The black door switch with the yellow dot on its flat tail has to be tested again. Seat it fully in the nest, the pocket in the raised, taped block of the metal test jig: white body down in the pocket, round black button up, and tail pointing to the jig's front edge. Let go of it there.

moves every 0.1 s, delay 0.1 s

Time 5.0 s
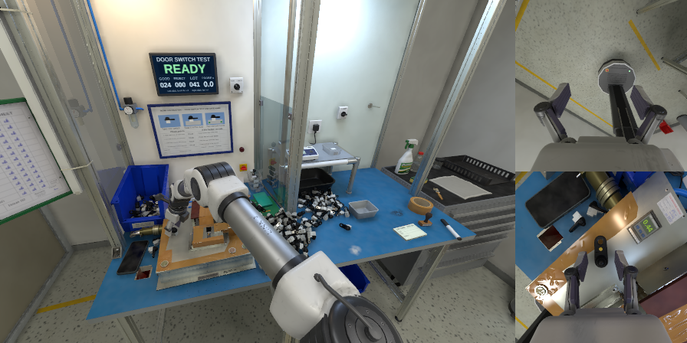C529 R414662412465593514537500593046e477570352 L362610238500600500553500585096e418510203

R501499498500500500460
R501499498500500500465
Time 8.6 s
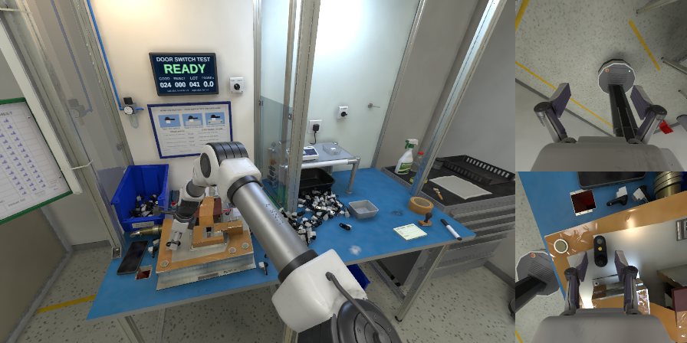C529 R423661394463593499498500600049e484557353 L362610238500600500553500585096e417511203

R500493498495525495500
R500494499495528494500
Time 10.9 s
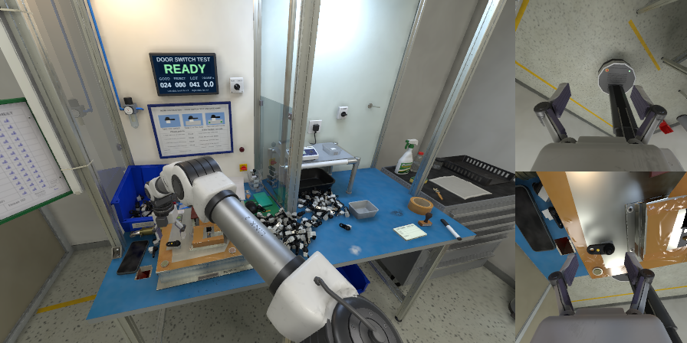C529 R420655394500600500600500504077e470563345 L362610238500600500553500585096e418510203

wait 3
R502502499500499500500
R502506498
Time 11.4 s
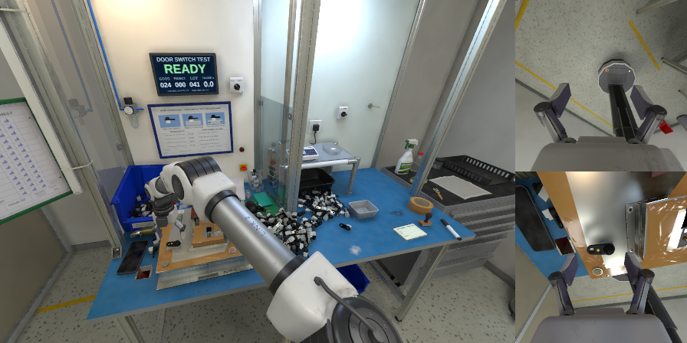C529 R420655394500600500600500505077e470563345 L362610238500600500553500585096e418511203

R502511498500498500500
R501514498
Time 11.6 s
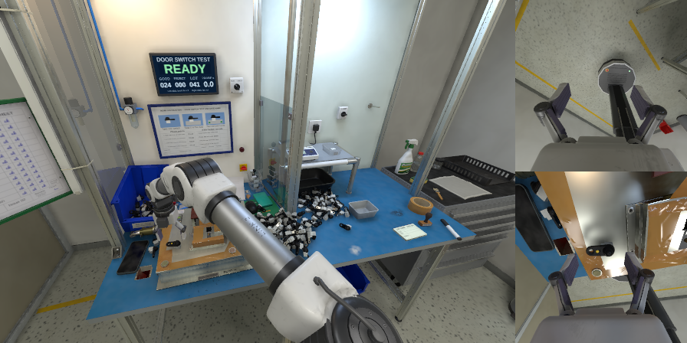C529 R420657394500600500600500505077e470564345 L362610238500600500553500585096e418511203

R501513498500499501500
R501509498
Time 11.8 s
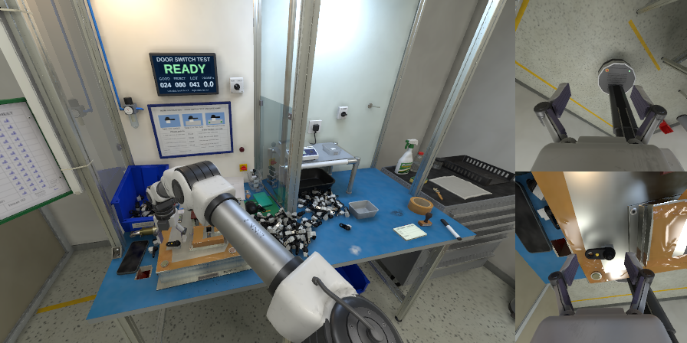C529 R420660394500600500600500507077e470566345 L362610238500600500553500585096e418511203

R501505498
R501503499
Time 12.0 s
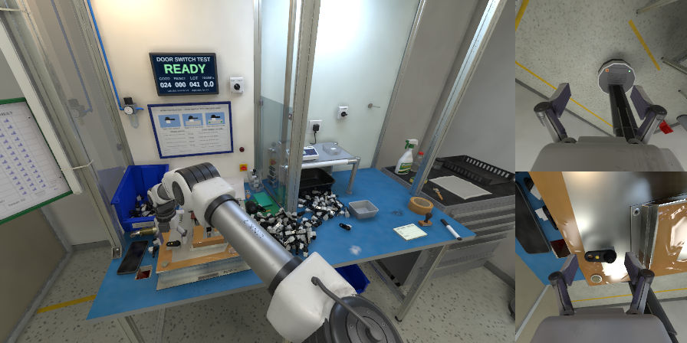C529 R420662394500600500600500507077e470568345 L362610238500600500553500585096e418511203

hold
hold
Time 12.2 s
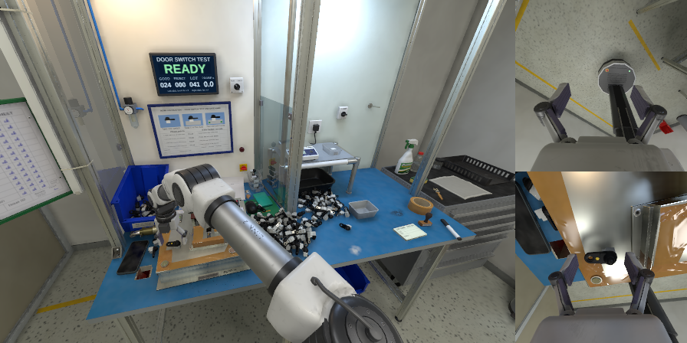C529 R420663394500600500600500507077e469568346 L362610238500600500553500585096e418510203

hold
R501498498500500500460
R501498498500500500460
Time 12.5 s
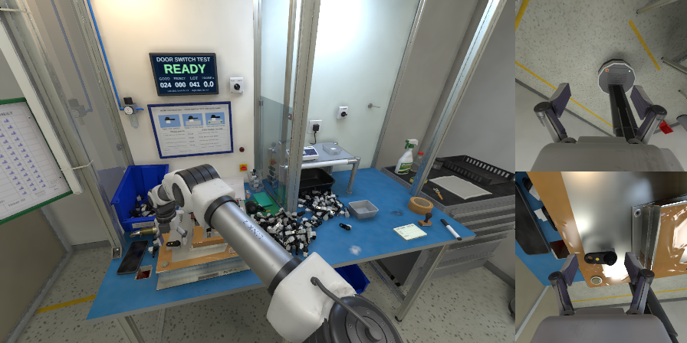C529 R420663394500600500600500507077e469569346 L362610238500600500553500585096e418510203

R501499498500500500460
R501499498500500500460
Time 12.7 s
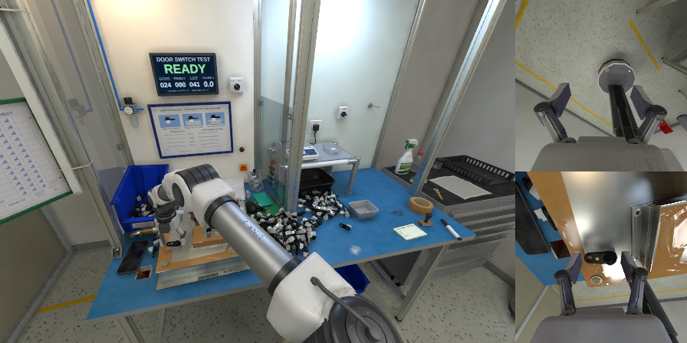C529 R420663394500600500600500507055e469569346 L362610238500600500553500585096e418511203

R501499498500500500490
R501499499500500500490
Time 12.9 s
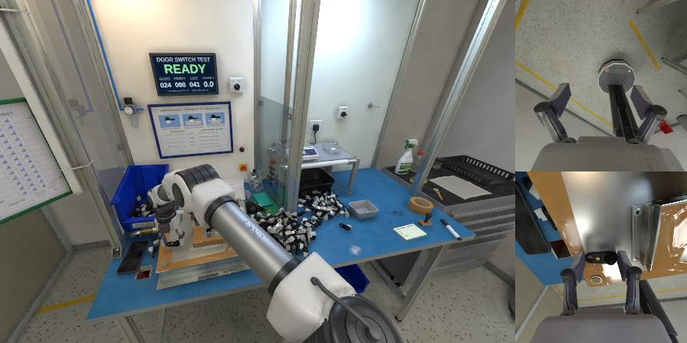C529 R420663394500600500600500507054e469569346 L362610238500600500553500585096e418511203

R501499499500500500490
hold
hold
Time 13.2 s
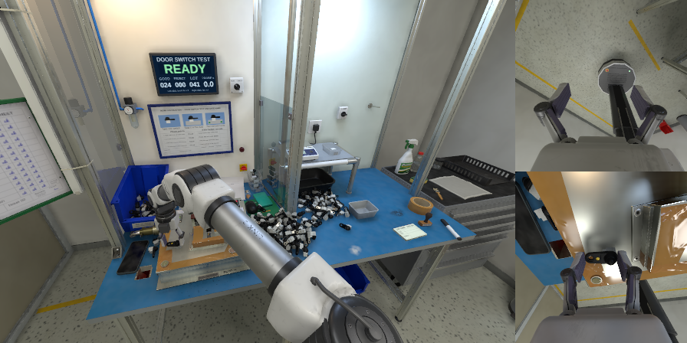C529 R420663394500600500600500507054e469569346 L362610238500600500553500585096e418511203

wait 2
R503491499
R505482500501498500500
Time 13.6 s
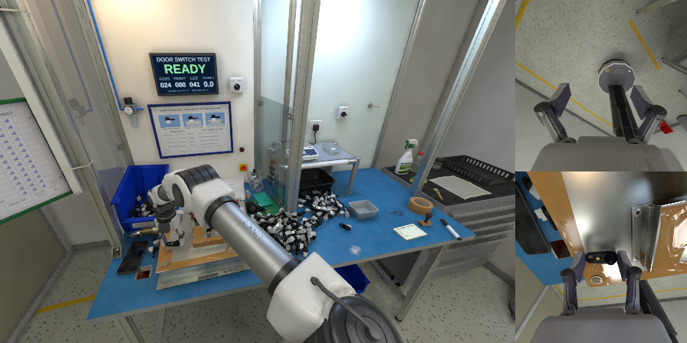C529 R420663394500600500600500507054e469569346 L362610238500600500553500585096e418511203

R510474502501489500500
R517472503500478500500
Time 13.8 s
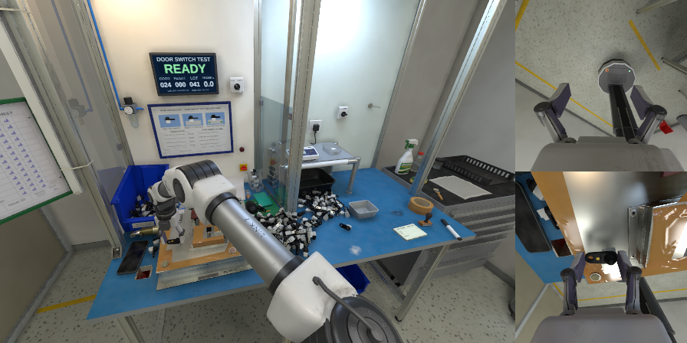C529 R420660394500600500600500508054e470566346 L362610238500600499553500585096e418510203

R522475505499467500500
R524480507500460500500
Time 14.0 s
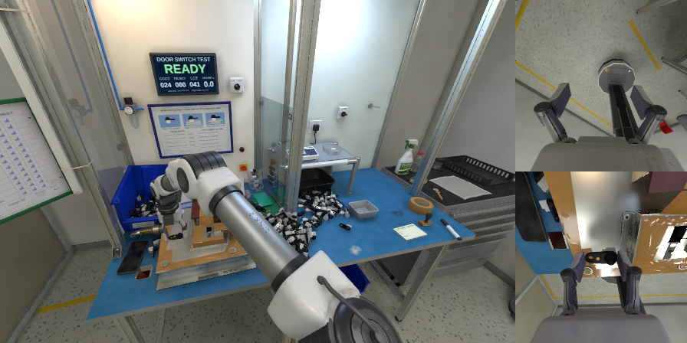C529 R424653395499600500596501527054e473560347 L362610238500600500553500585096e418510203

R525486508500455499500
R525489508500454499500
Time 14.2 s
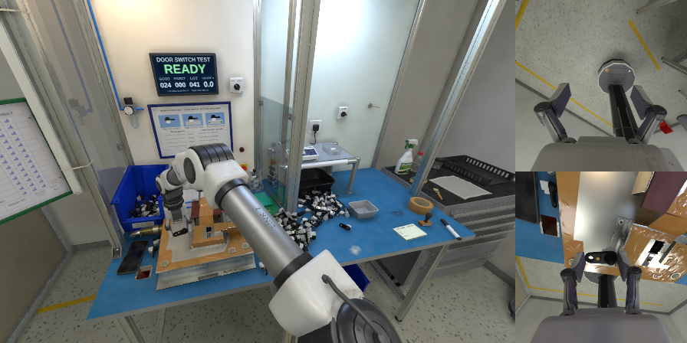C529 R429650397499600500584501554054e477556348 L362610238500600500553500585096e417511203

R525492507500454499500
R526494507500455500500
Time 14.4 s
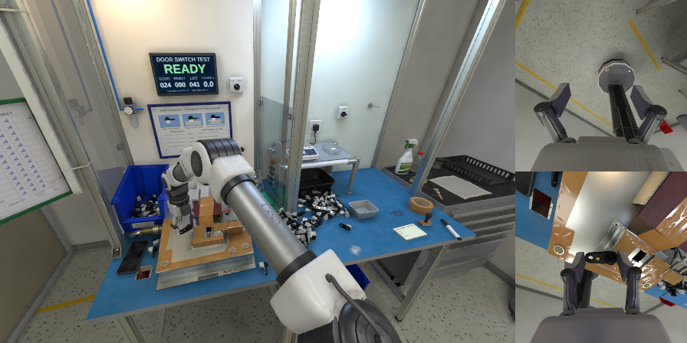C529 R434648399500600500563501577054e481553350 L362610238500600500553500585096e417511203

R526495508500455500500
R527497508500455500500
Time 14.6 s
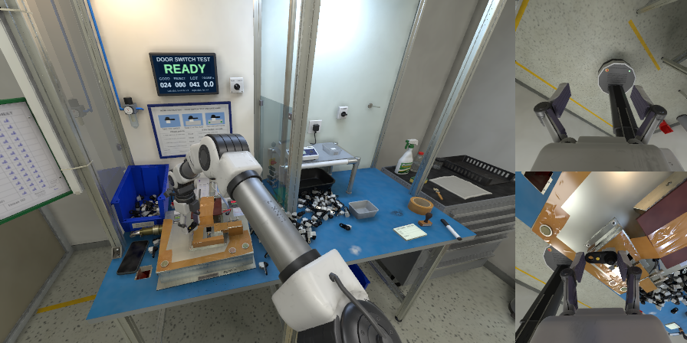C529 R439647401499600499537501593054e485551351 L362610238500600500553500585096e418511203

R526498508501460500500
R523500507501467500500
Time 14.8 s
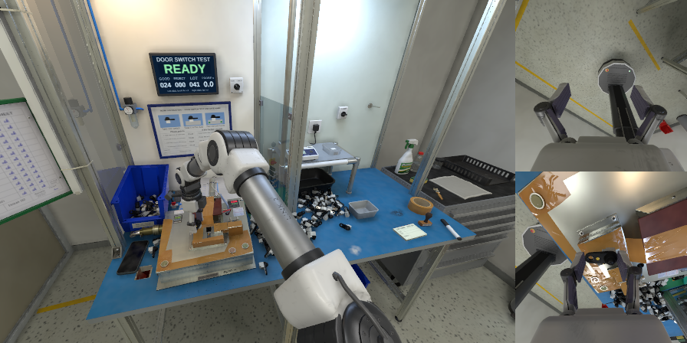C529 R442647402499600499514501599054e489550353 L362610238500600500553500585096e417511203

R519500505500478499500
R516501503500486499500
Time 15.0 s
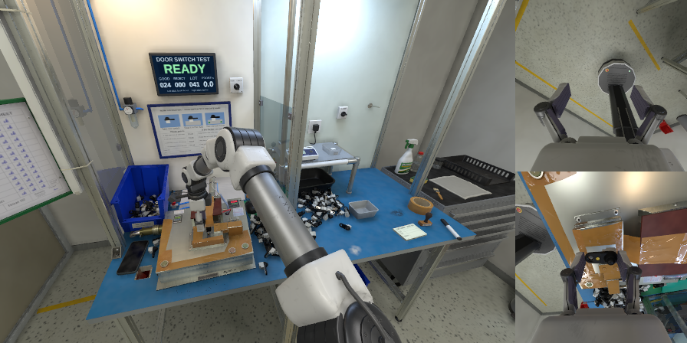C529 R448647404499600500486500599054e493549355 L362610238500600500553500585096e417511203

R511500502500493500500 L500500498
R507499501501497500500
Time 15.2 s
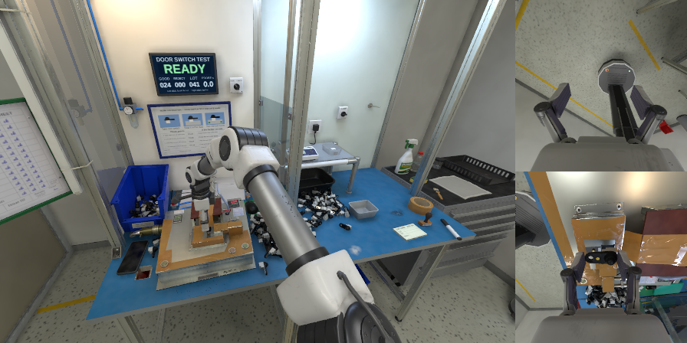C529 R451648405500600499478501598054e495549356 L362610238500600500553500585096e417511203

hold
R502499498
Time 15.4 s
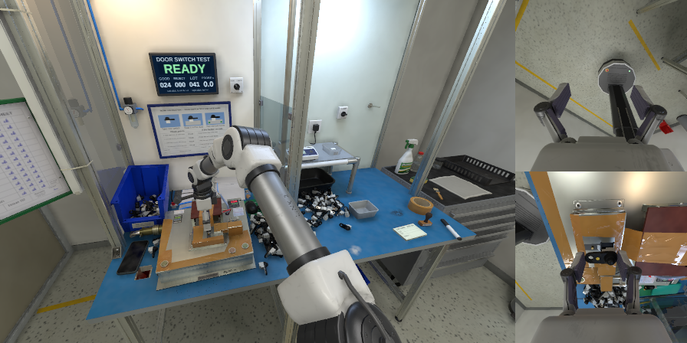C529 R452648406500600500477500597054e496549357 L362610238500600500553500585096e417511203

R501499498
hold
